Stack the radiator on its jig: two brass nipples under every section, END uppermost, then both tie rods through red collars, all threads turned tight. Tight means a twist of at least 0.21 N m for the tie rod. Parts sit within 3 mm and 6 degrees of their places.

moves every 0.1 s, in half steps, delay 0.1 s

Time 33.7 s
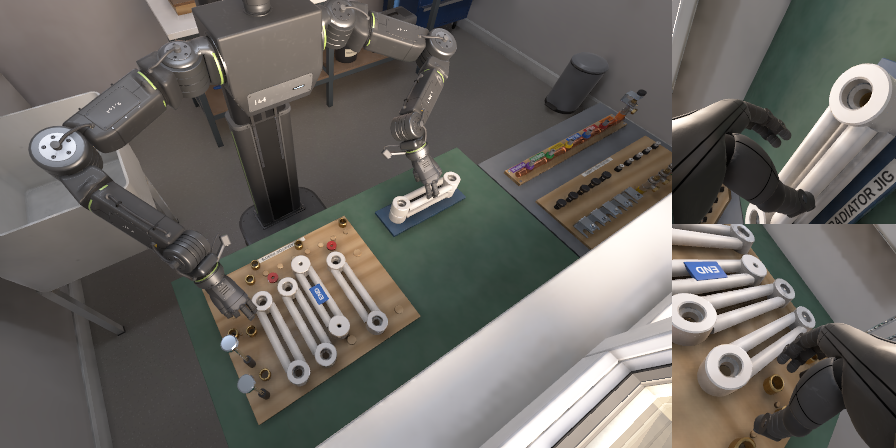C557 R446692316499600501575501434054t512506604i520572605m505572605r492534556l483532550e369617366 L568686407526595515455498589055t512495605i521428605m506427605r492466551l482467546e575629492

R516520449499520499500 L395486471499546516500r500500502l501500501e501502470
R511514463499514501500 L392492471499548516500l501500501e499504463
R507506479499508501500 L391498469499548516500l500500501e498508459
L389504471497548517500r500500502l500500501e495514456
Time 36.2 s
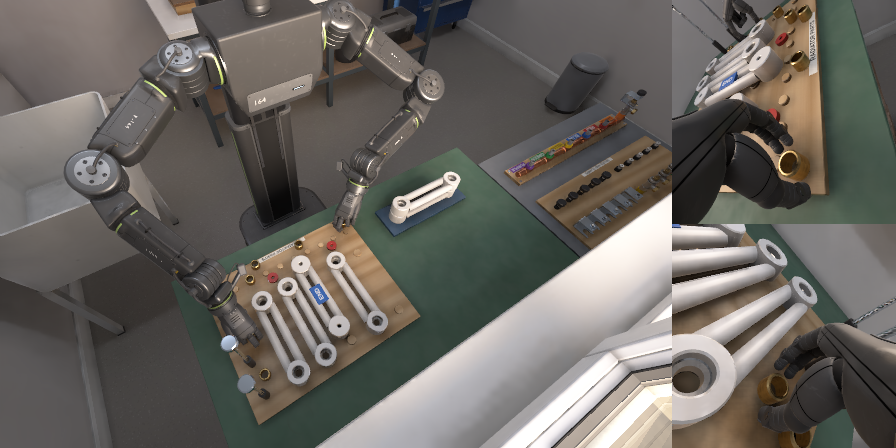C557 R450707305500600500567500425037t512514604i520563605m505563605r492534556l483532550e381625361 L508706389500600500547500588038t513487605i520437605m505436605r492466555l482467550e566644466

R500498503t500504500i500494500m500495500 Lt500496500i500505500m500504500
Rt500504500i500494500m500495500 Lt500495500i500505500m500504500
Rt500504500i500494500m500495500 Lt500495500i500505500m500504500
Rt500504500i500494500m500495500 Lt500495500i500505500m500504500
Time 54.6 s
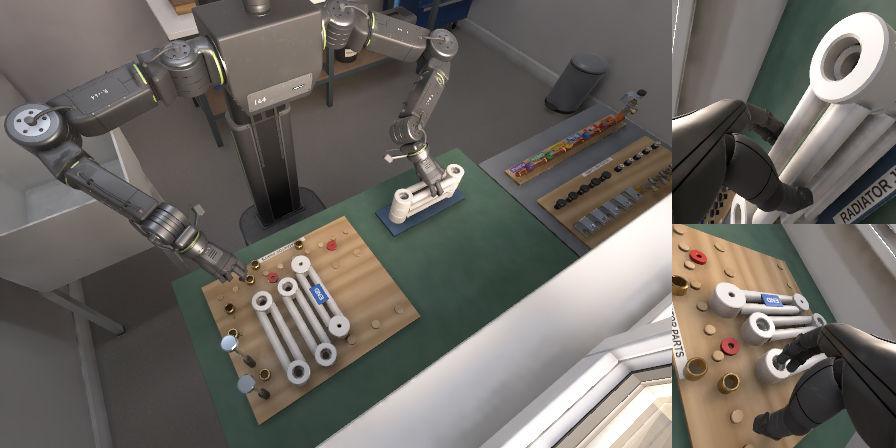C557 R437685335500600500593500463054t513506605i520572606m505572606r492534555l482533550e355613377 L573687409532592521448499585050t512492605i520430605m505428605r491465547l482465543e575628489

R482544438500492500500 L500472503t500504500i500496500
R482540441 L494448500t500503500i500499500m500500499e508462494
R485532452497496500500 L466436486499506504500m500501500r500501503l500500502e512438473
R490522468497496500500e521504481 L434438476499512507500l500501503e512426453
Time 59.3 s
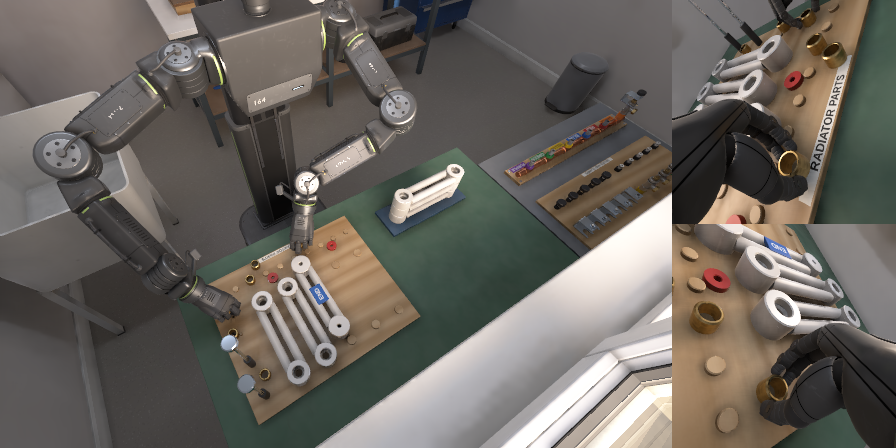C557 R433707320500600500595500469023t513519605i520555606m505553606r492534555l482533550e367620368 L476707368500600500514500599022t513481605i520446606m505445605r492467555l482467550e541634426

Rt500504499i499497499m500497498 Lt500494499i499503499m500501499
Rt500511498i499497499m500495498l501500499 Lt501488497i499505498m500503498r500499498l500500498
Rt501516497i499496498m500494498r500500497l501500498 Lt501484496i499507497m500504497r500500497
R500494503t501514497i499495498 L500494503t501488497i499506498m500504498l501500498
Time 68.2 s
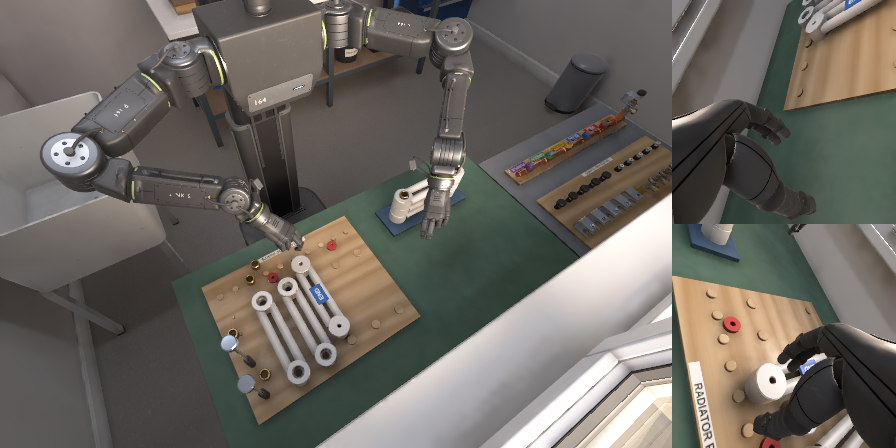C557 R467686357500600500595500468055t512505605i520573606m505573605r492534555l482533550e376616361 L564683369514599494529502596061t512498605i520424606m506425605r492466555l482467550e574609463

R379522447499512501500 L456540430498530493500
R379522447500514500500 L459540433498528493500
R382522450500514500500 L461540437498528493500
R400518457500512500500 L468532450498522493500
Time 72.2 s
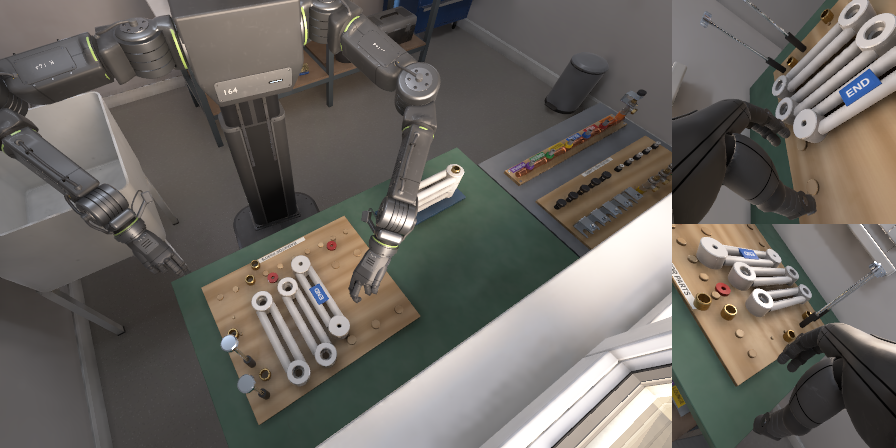C557 R397680339500600500580500439055t512506605i520573606m505573605r492534555l482533550e329601390 L516682323515598486570500572061t512498605i520424606m506425605r492466555l482467550e546610416

B503470435
B503474443
B503480455
B502486470
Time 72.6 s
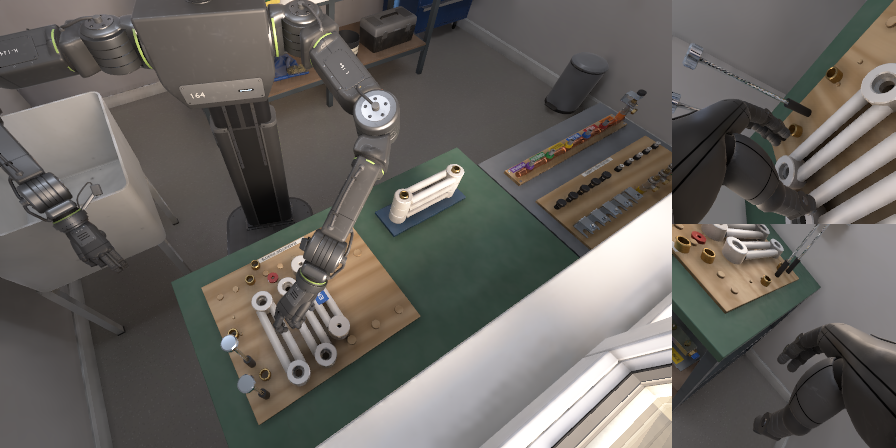C557 R364680343500600500567500426055t512506605i520573606m505573605r492534555l482533550e306601407 L477681306513598483582499558061t512498605i520424606m506425605r492466555l482467550e523610390

B501494487
hold
hold
hold
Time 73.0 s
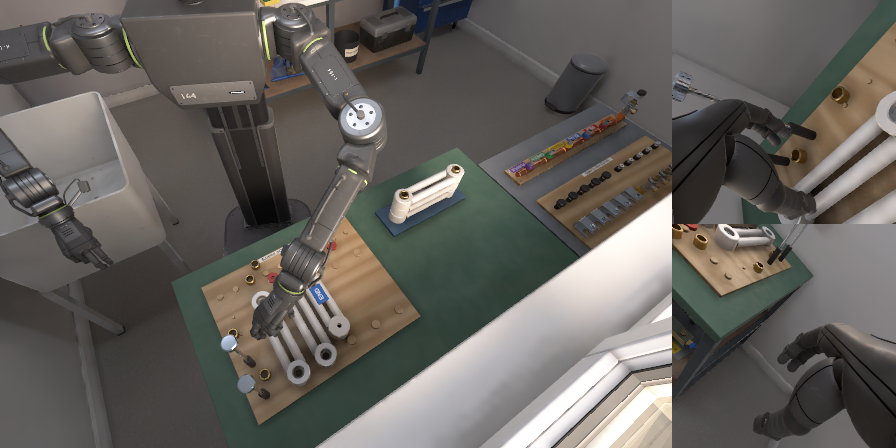C557 R358680344500600500564500424055t512506605i520573606m505573605r492534555l482533550e300601412 L470682303512598483584500555061t512498605i520424606m506425605r492466555l482467550e516610384

hold
hold
hold
hold
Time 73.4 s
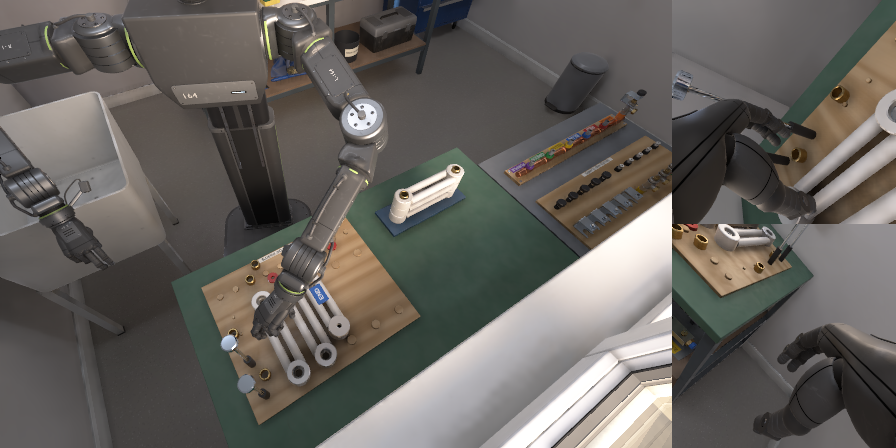C557 R357680344500600500564500424055t512506605i520573606m505573605r492534555l482533550e300601412 L469682303512598483584500555061t512498605i520424606m506425605r492466555l482467550e516610384

hold
hold
hold
hold
L494518503500502500500
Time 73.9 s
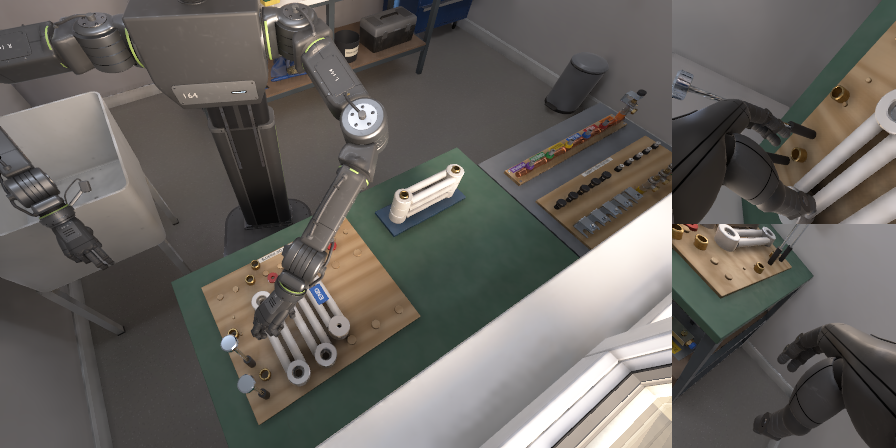C557 R358680344500600500564500424055t512506605i520573606m505573605r492534555l482533550e300601412 L470682303512598483584500555061t512498605i520424606m506425605r492466555l482467550e516610384

L490540502500504500500
L492572503
L494592503
L500594503
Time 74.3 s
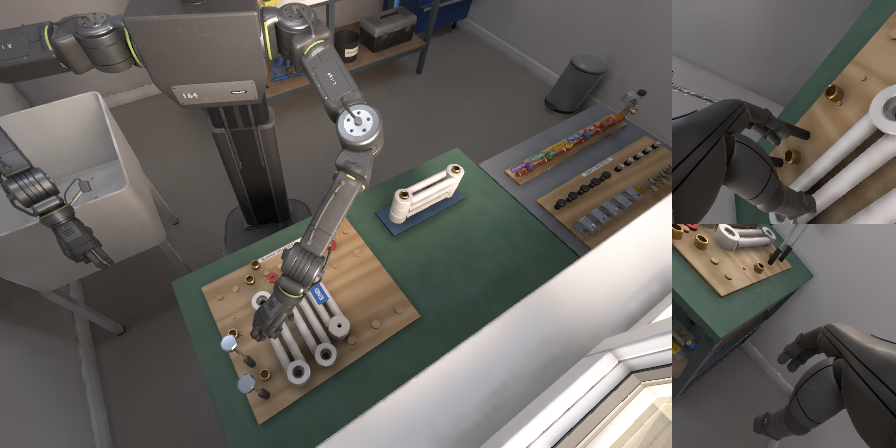C557 R358680344500600500564500424055t512506605i520573606m505573605r492534555l482533550e300601412 L468687303511598483585500553061t512498605i520424606m506425605r492466555l482467550e513615383

L500584503497502500500
L501566504
L501550504
L501530504
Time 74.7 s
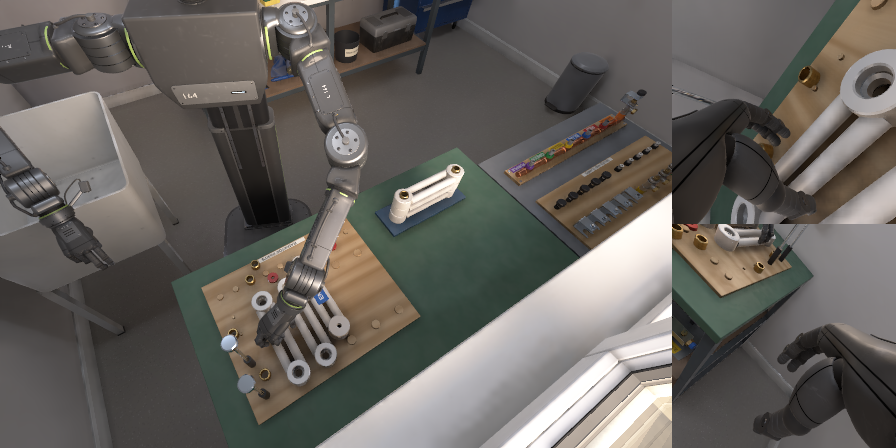C557 R358680344500600500564500424055t512506605i520573606m505573605r492534555l482533550e300601412 L468702303511598483585500552061t512498605i520424606m506425605r492466555l482467550e507626384

hold
hold
hold
hold
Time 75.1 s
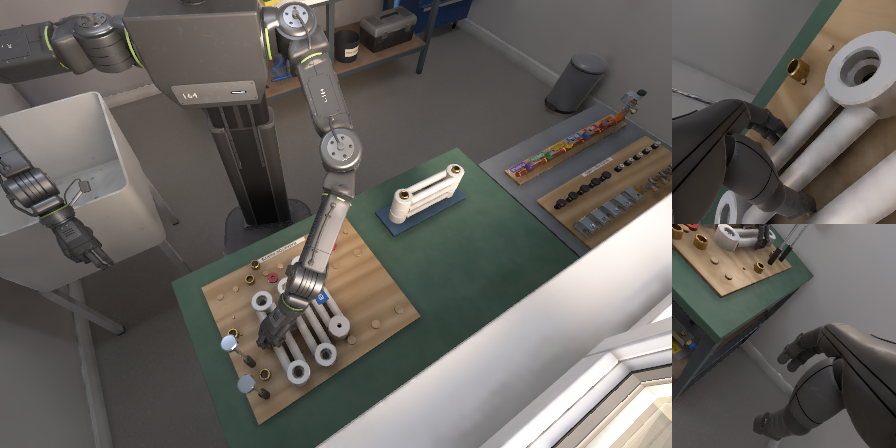C557 R358680344500600500564500424055t512506605i520573606m505573605r492534555l482533550e300601412 L468706303511598482585500552061t512498605i520424606m506425605r492466555l482467550e505629384

Lt501496500i500503500m500505500
L501498501
Lt500496500i500503500m500505500
Lt500496500i500503500m499500500
Lt500496500i500503500
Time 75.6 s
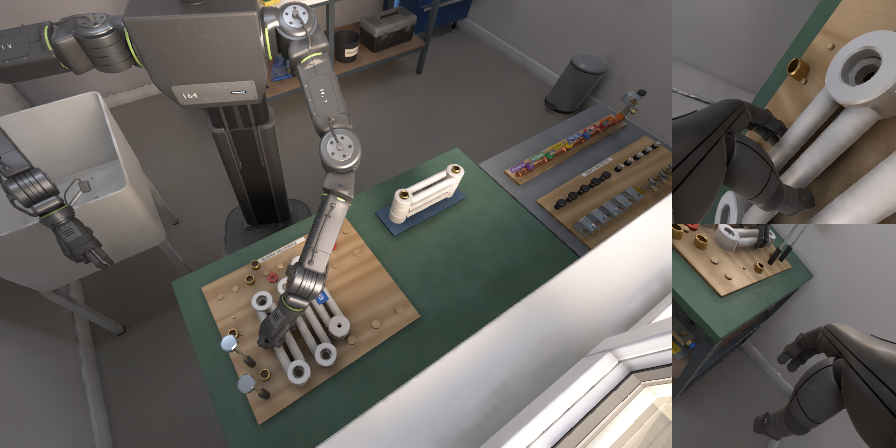C557 R358680344500600500564500424055t512506605i520573606m505573605r492534555l482533550e300601412 L468706303511598482585500552052t513493605i520428606m505429606r492466555l482467550e504629384

Lt500496500i500504500m500499500
Lt500501500i500504500
Lt500496500i499501500m500503500
Lt501486499i499505500m500507499r500500498l500499498
L501494504t501477496i499510499m500511498l501500498
L500474503t502476496i499511499m500511498r500500498l501500498e511476494
L501450504500498500500t502475495i499513498m500513497r500500498l501500498
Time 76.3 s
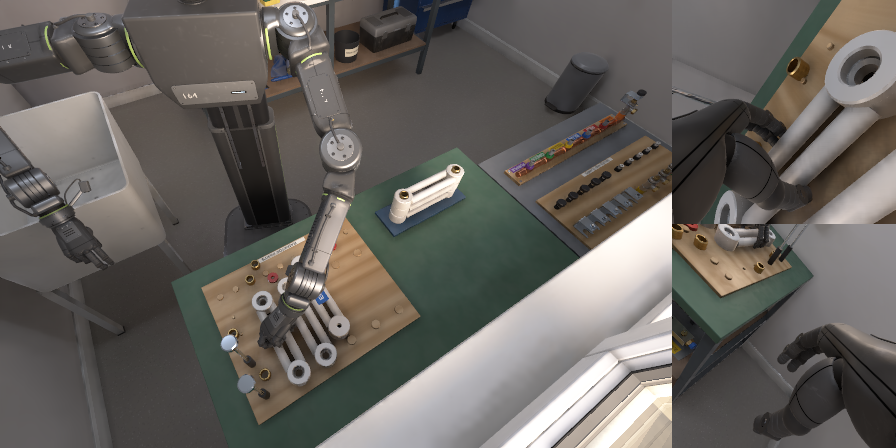C557 R358680344500600500564500424055t512506605i520573606m505573605r492534555l482533550e300601412 L468706303511598482585500552047t513489605i520430606m505429605r492466553l482467548e504629384

L507426510500494500500t501476495i499514498m499514497r500500498
L517414522500488500500i499513498r500500498l500500498
L533422538500476500500t501475495r500500498l500500498
L546436550501464501500
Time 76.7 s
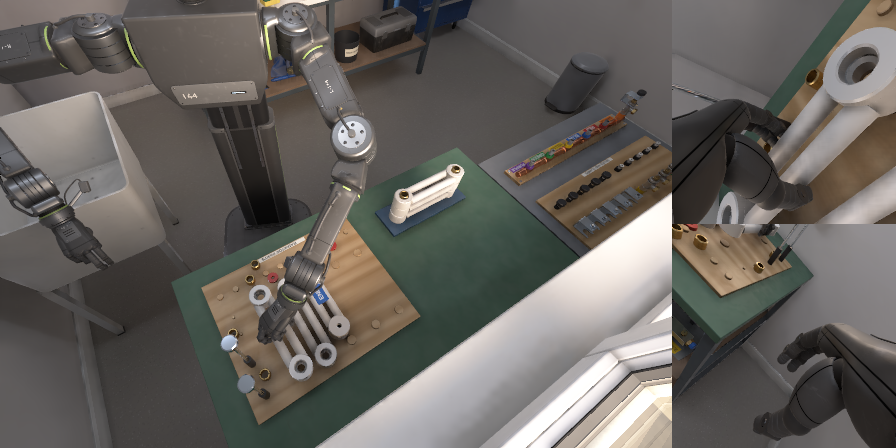C557 R358680344500600500564500424055t512506605i520573606m505573605r492534555l482533550e300601412 L470695304512598482583500556046t513490605i520431605m505430605r492466551l482467546e511620384

L556452560501458501500r500500498l500500498
L558458564503456503500
L558462567501454501500
L559462565501454501500t500475494m500512497r500499498l500499499
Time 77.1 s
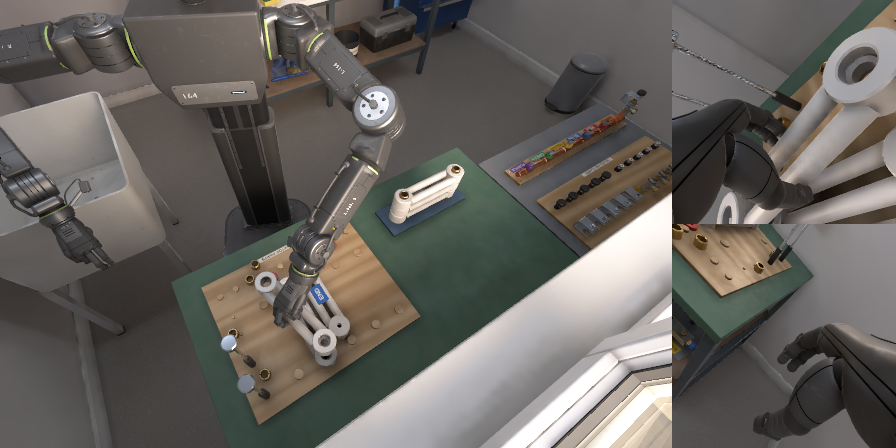C557 R358680344500600500564500424055t512506605i520573606m505573605r492534555l482533550e300601412 L479687314516598486567500574046t513490605i520431605m505430605r492466549l482467544e523605387

L561460561500452500500
L562458560500452500500
L562458560500452500500
L562458560500454500500
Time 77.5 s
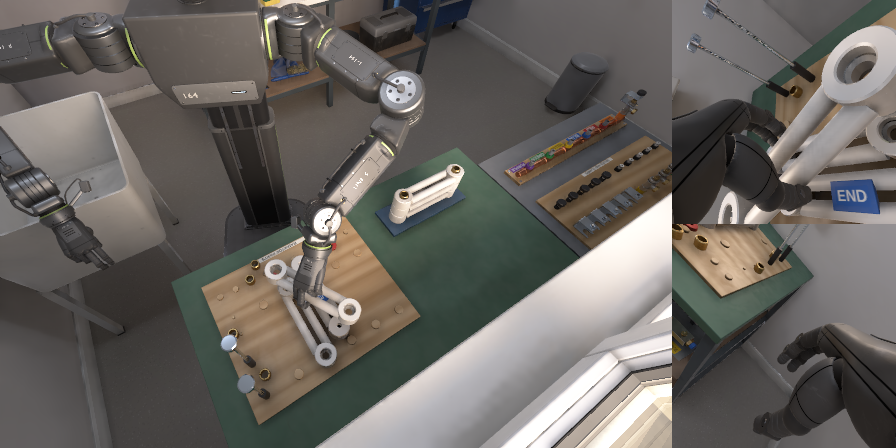C557 R358680344500600500564500424055t512506605i520573606m505573605r492534555l482533550e300601412 L489681324519598491544500590046t513490604i520431605m505430605r492465547l482466543e535604398

L562460560500454500500t501475495r499499499l500499499
L560460558500454500500e536488555
L562462560501454499500e531484549
L559462557501454499500
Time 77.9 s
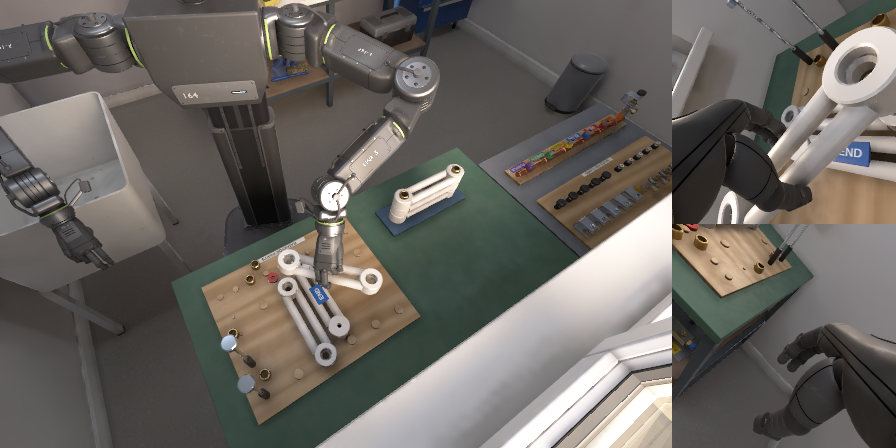C557 R358680344500600500564500424055t512506605i520573606m505573605r492534555l482533550e300601412 L500675334520598496518501598046t513490604i520431605m505430605r491465547l482465542e543603409

L552466550501460499500
L540472539501470499500
L526482525501482499500
hold
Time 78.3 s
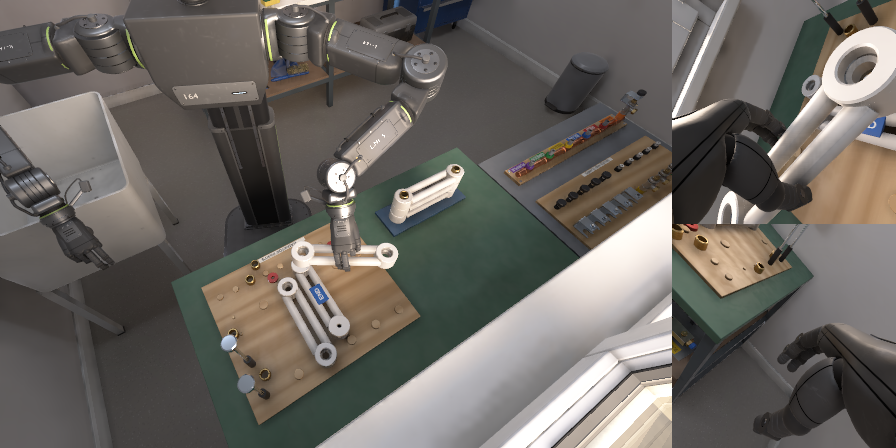C557 R358680344500600500564500424055t512506605i520573606m505573605r492534555l482533550e300601412 L508670342521598500497500600046t513490604i520431605m505430605r491464547l482465542e548601417

hold
hold
hold
hold
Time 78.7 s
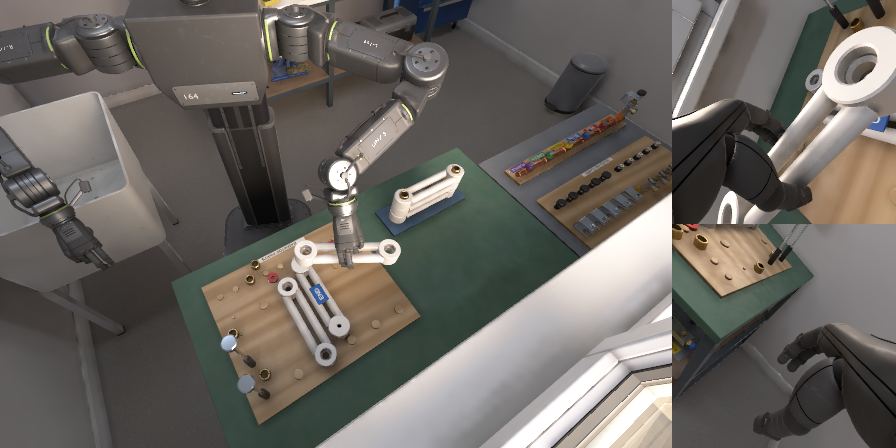C557 R358680344500600500564500424055t512506605i520573606m505573605r492534555l482533550e300601412 L509670342521598501494500600046t513490604i520431605m505430605r491464547l482465542e548601418

hold
L497496503
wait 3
B500500501
B499503508
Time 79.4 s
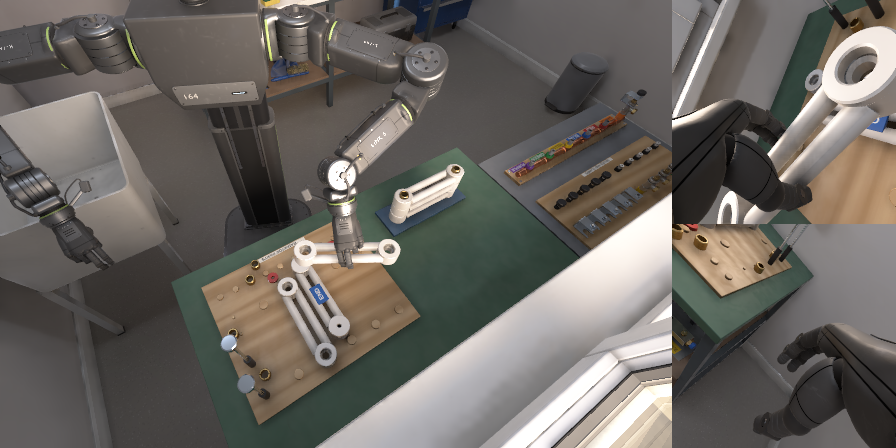C557 R358680344500600500564500424055t512506605i520573606m505573605r492534555l482533550e300601412 L509670343521598501494500600046t513490604i520431605m505430605r491464547l482465542e548601418

B498509522
B497515538
B496521551
B494525562
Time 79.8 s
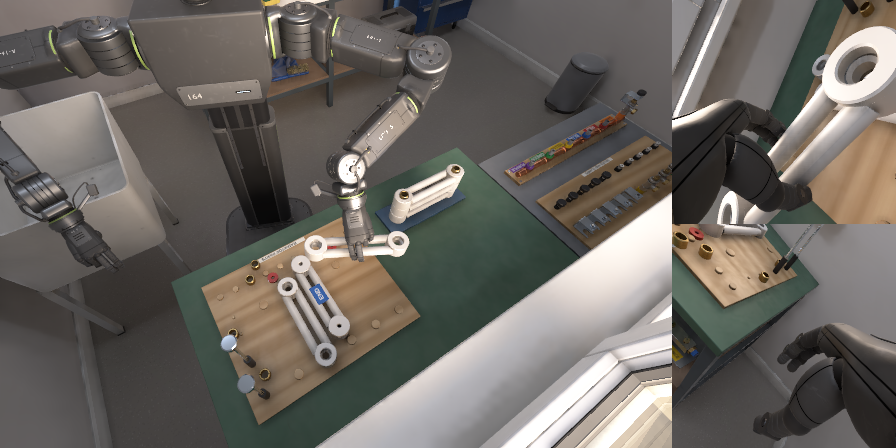C557 R367681342500600500569500428055t512506605i520573606m505573605r492534555l482533550e306601406 L518670349521598503488500599046t513490604i520431605m505430605r491464547l482465542e553601427

B493527569
L499496504 B493528572
B493528571
B493526566
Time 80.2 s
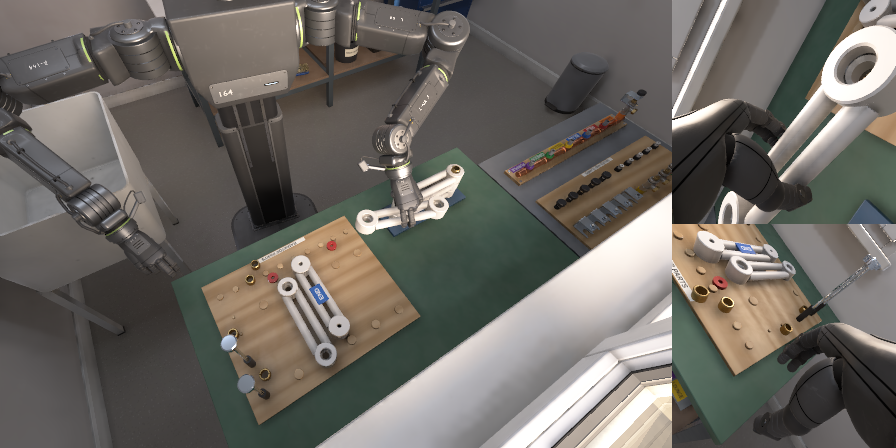C557 R403680338500600500582500443055t512506605i520573606m505573605r492534555l482533550e329601389 L549670375520598507469500595046t513490604i520431605m505430605r491464547l482465542e568601458

B494523558
B496519547
B497513533
B499506517
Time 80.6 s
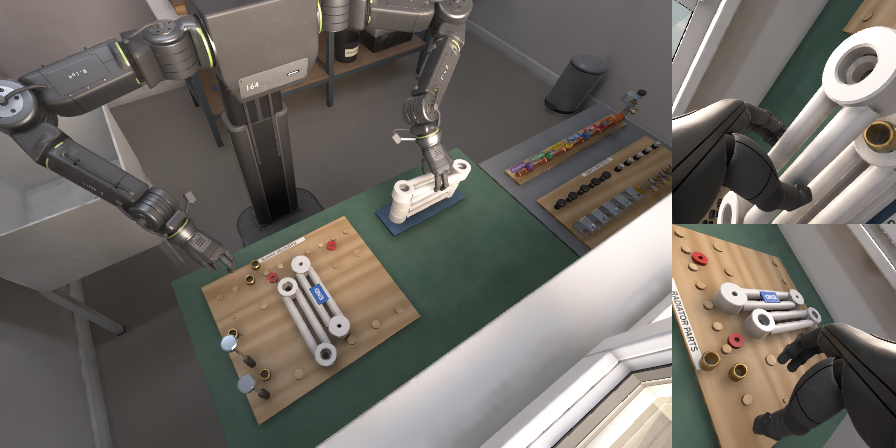C557 R434680341500600500591500458055t512506605i520573606m505573605r492534555l482533550e352601378 L572670403518598510453500588046t513490604i520431605m505430605r491464547l482465542e575601488

hold
hold
hold
hold
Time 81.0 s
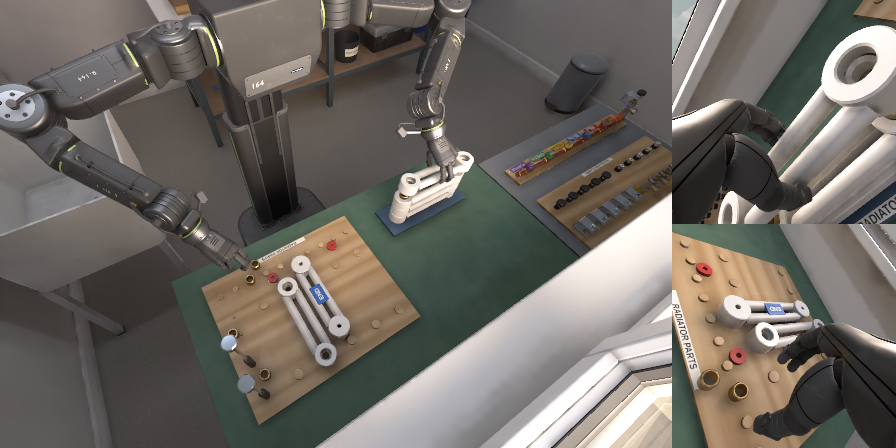C557 R438680341500600500592500460055t512506605i520573606m505573605r492534555l482533550e356601376 L574670407518598511450500587046t513490604i520431605m505430605r491464547l482465542e575601492

hold
L497510511503498497500
L495524514504496496500
L493530513
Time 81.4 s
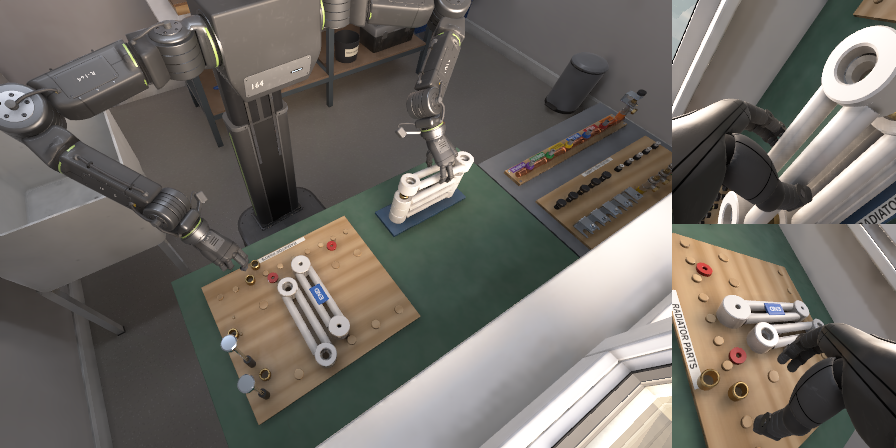C557 R438680342500600500592500461055t512506605i520573606m505573605r492534555l482533550e356601376 L574670408518598511450500587046t513490604i520431605m505430605r491464547l482465542e575601492

L494528509501498496500
L497522506
L499520504
hold
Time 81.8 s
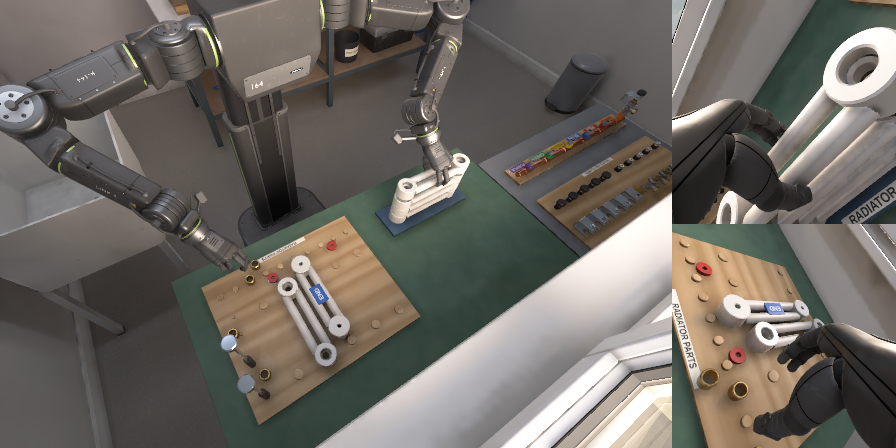C557 R438680342500600500592500460055t512506605i520573606m505573605r492534555l482533550e356601376 L574676409520597513449500586046t513490604i520431605m505430605r491464547l482465542e575604491

hold
L500502503
hold
hold
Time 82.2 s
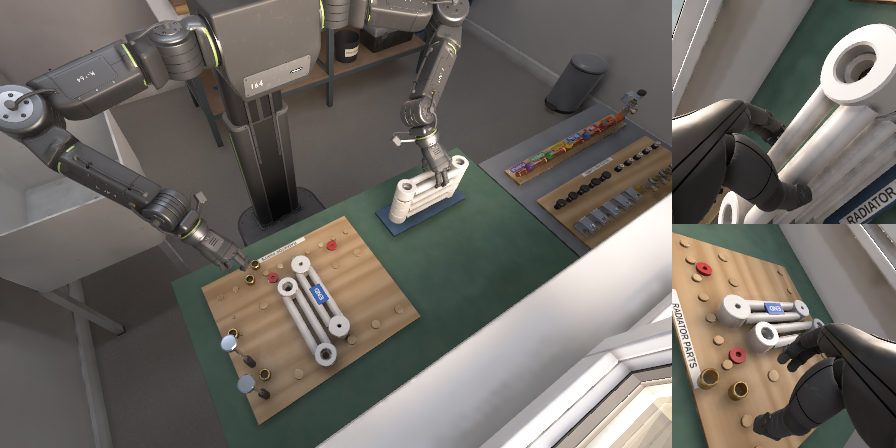C557 R438680342500600500592500460055t512506605i520573606m505573605r492534555l482533550e356601376 L573677409521597513449500586046t513490604i520432605m505431605r491464547l482465542e575604491

L500488503
L500472503
L500460503
L497458503
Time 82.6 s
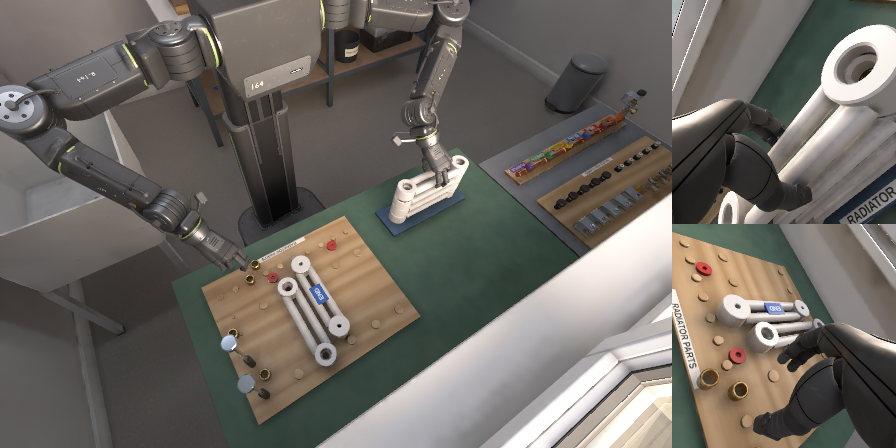C557 R438680341500600500592500461055t512506605i520573606m505573605r492534555l482533550e356601376 L574676409521597513449500586046t513490604i520432605m505430605r491464547l482465542e575604491

L497468500
Lt500475495i499511499r500499500
hold
hold
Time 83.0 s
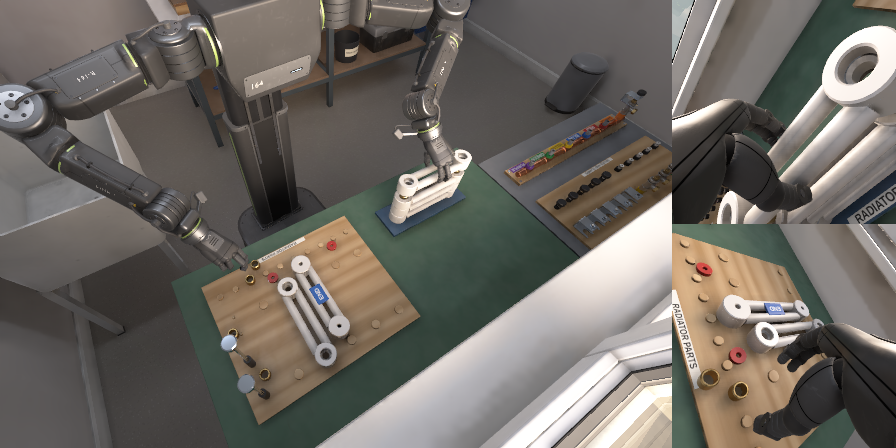C557 R438680342500600500592500460055t512506605i520573606m505573605r492534555l482533550e356601376 L574671410521597513449500586046t513490604i520432605m505430605r491464547l482465542e575602492

hold
hold
L496504501504500496500
L496512499508498491500
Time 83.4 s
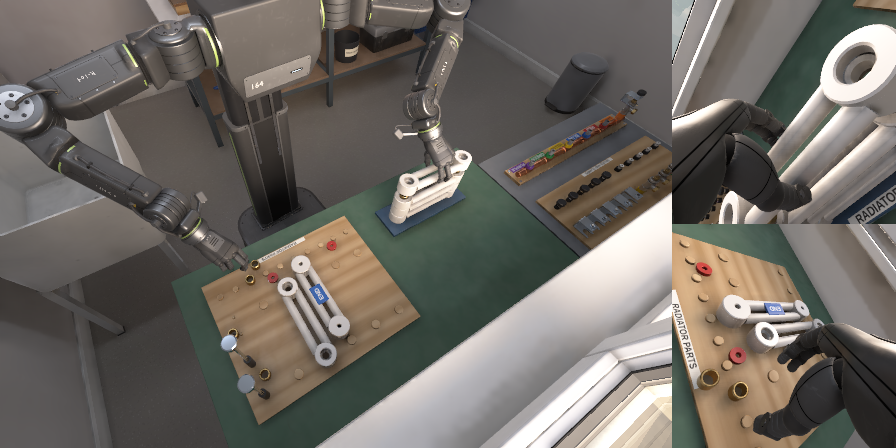C557 R438680342500600500592500461055t512506605i520573606m505573605r492534555l482533550e356601376 L574671409521597513449500586046t512490604i520431605m505430605r491464547l482465542e575602492

L496520499
L496524499e500508477
L497524500e500506486
L499520501e500506492
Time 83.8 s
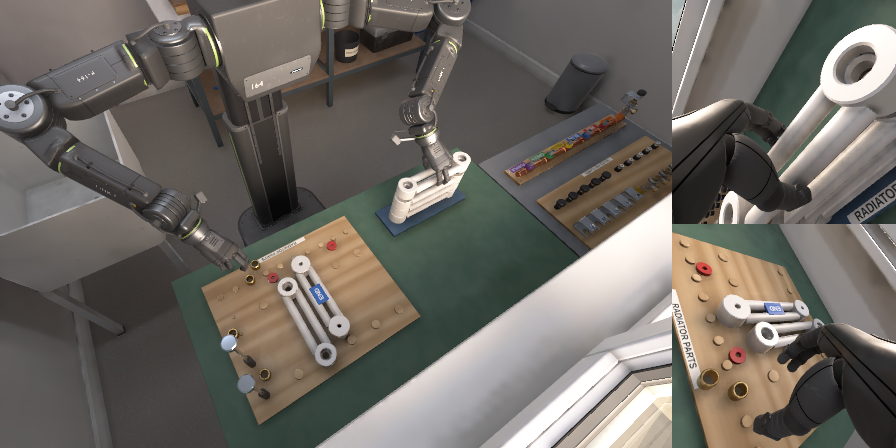C557 R438680342500600500592500460055t512506605i520573606m505573605r492534555l482533550e356601376 L573675409524596517448498585046t512490604i520431605m505430605r491464547l482465542e575604489

L500512503e500502494
hold
hold
hold
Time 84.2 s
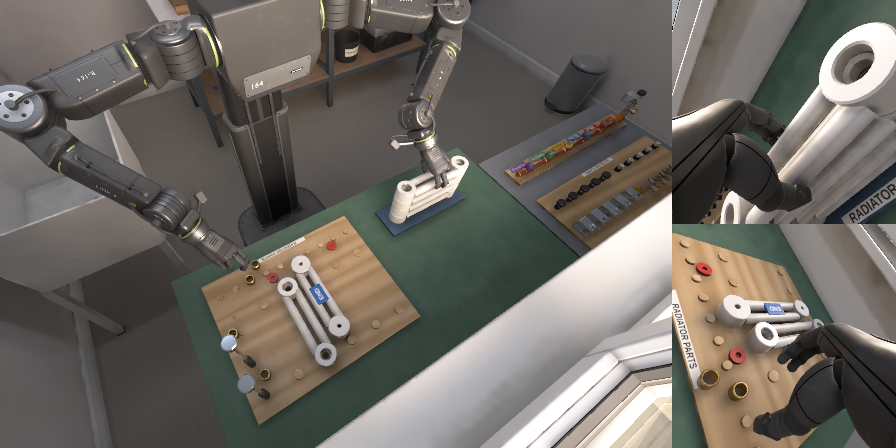C557 R438680342500600500592500460055t512506605i520573606m505573605r492534555l482533550e356601376 L573678409524596516448498585046t512490604i520432605m505430605r491464547l482465542e575604488

R503502494 L499500501t500481497i499509499m500510498
R508506486500502500500 L499500501501500499500t500494500i500503500m500503500
R515512470500506500500 Lt500501500i500499500m500499500
R520518459500508500500 Lt500501500i500498500
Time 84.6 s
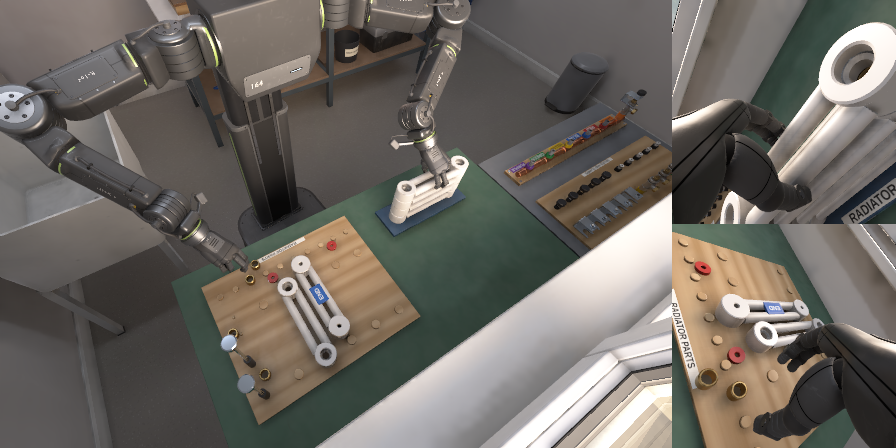C557 R439681341500600500592500460055t512506605i520573606m505573605r492534555l482533550e357601375 L573678409524596516448499585047t512491604i520432605m505430605r491464547l482465542e575604487

R526522450500508500500 Lt500501500i500498500m500498500
R529522444500510500500 L500494503t500501500i500498500m500498500
R530524440499510499500 L500472503t500503500i500497500m500496500
R531524439497510500500 L494450500500502500500i500498500m500498500
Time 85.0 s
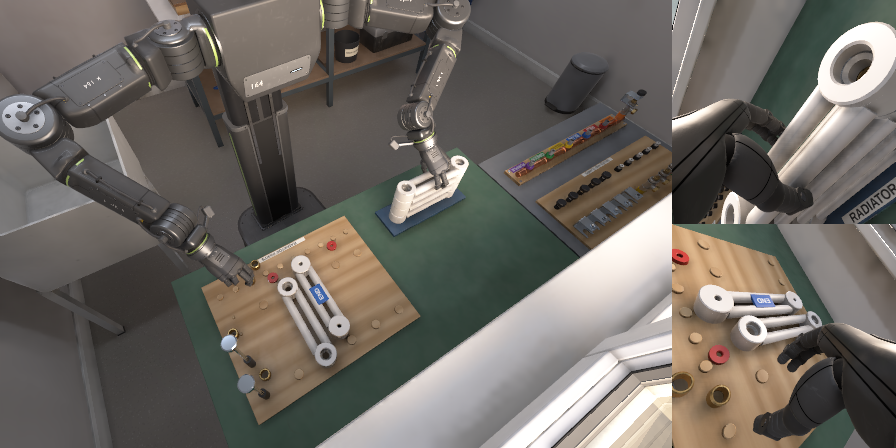C557 R443684332500600501590500456055t512506605i520573606m505573605r492534555l482533550e363602369 L573678409525595517448498585052t512493605i520429605m505428605r491464547l482465542e575604487

R531526439497510500500 L467436488500510503500m500501500r500500501l500500501
R530524437499510501500 L437438473500520506500r500501504l501502502
R530524437500512500500 L407454461500530508500t501500500m500501500r500501503l500501503e498484456
R530524437500512500500e562510468 L389472451500534508500r500502505l501502503e495488439
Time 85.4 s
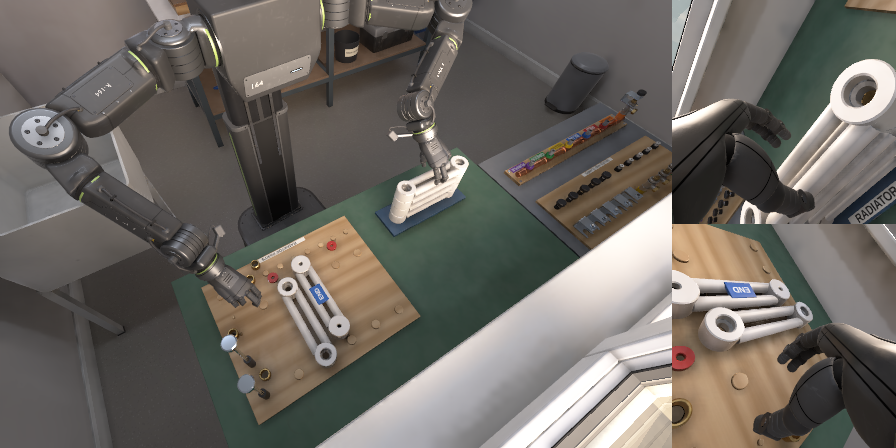C557 R448689322500600500587500451055t512506605i520573606m505573605r492534555l482533550e373604362 L569669407524596516452498588055t512495605i520427605m505427605r491464548l482466543e575601488

R529522441499510499500e562510471 L379486447500538508500t500499500r500500503l500501504e493494424
R526520447497508500500 L376494444502538510500t500499500r500499503e489498417
R519516460497506500500 L376502447500538511500r500500502l500500503e483504414
R512510473 L376508447500538511500e479510413
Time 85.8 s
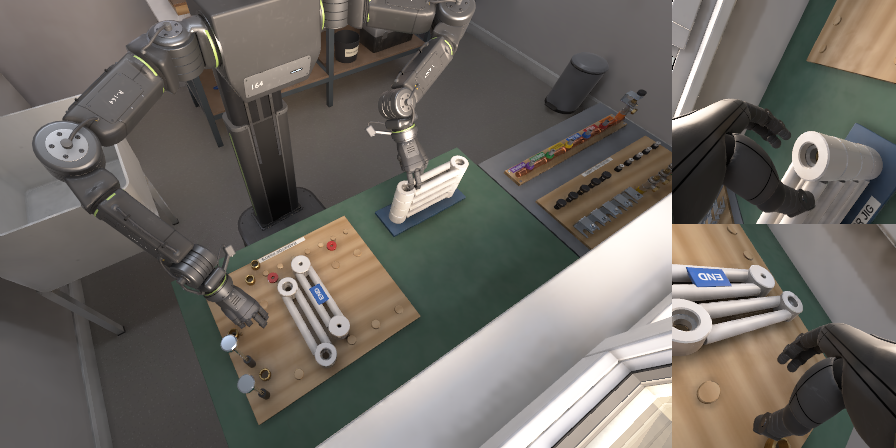C557 R453693311500600501584500446055t512506605i520573606m505573605r492534555l482533550e383606357 L550665398523597511472495596055t513495605i520427605m505427605r491465553l482467548e574599476

R507506487 L377516448499538510500e474518414
R503500494500502500500 L379522447499540510500r500501501e467518410
L380528446500540511500
L382534447500542511500
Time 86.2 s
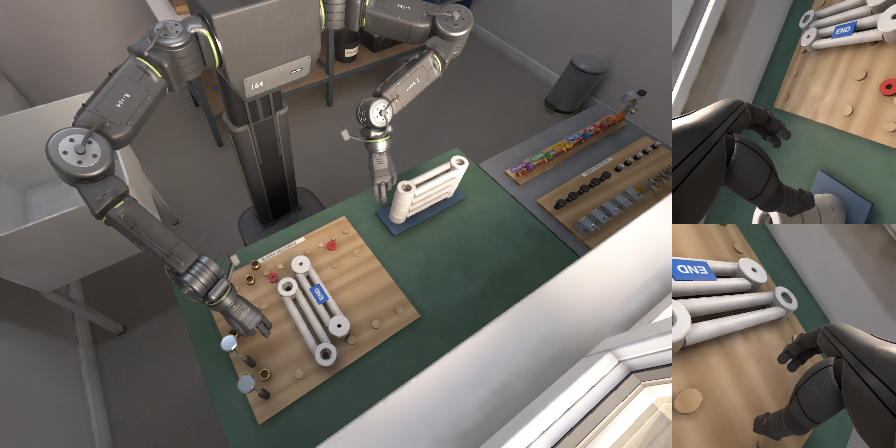C557 R455695307500600500583500444055t512506605i520573606m505573605r492534555l482533550e387608356 L528668388519598507494494600054t513494605i520427605m505427605r491466554l482467549e570601461

L383538448500542511500r500500501
L385542450499540513500
R501498504 L386546448497540511500e441534423
L386548448497538511500
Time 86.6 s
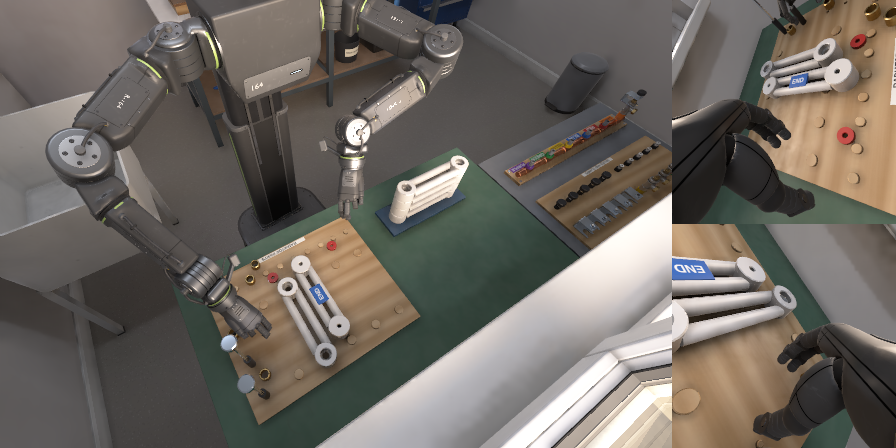C557 R455695307500600500583500444055t512506605i520573606m505573605r492534555l482533550e386608356 L508674379515599504519493598054t513494605i520427605m505427605r492466555l482467550e562607447

L386548448499540510500
L386550448499538510500
L387548447499538510500
L387548447497538511500e408532437
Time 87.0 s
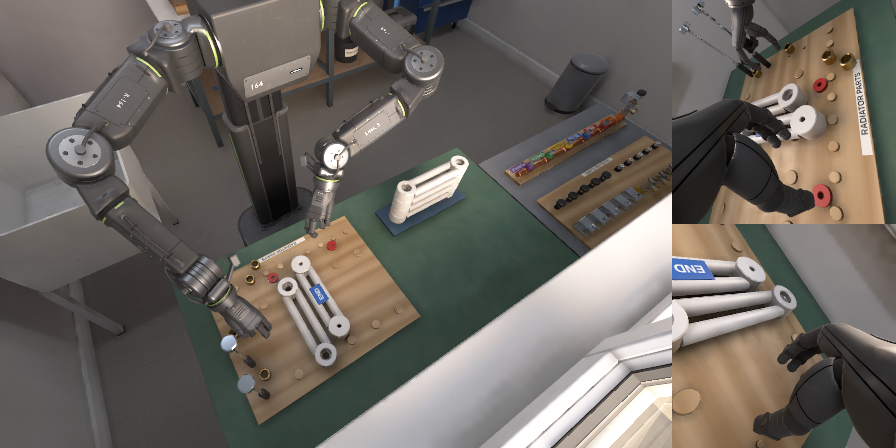C557 R455695307500600500583500444055t512506605i520573606m505573605r492534555l482533550e387607356 L488683370509600502541495591054t513494605i520427605m505427605r492466556l482467550e550612434

L387548447497538511500e401530441
L392546448497538511500e400546454
L406538456497532509500e409558471
L427528466497524509500e426556484
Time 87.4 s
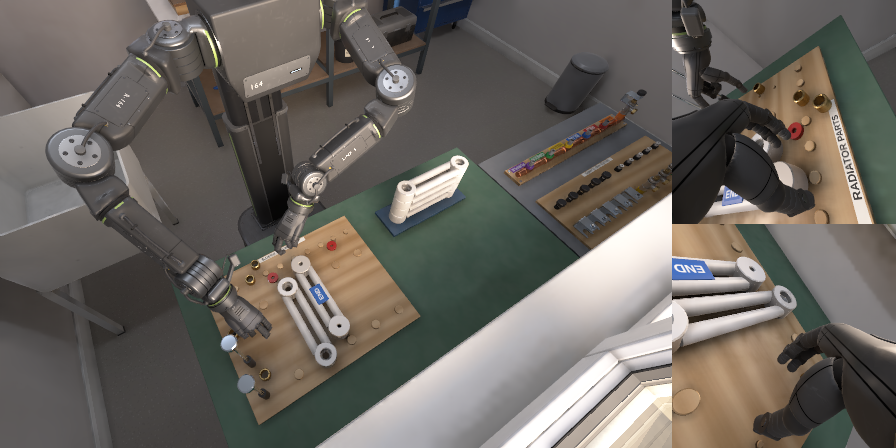C557 R455695307500600500583500444055t512506605i520573606m505573605r492534555l482533550e387607356 L468691361504600501561497579054t513494605i520427605m505427605r492466556l482467550e534618424

L457518481497514506500e452542495
hold
hold
hold
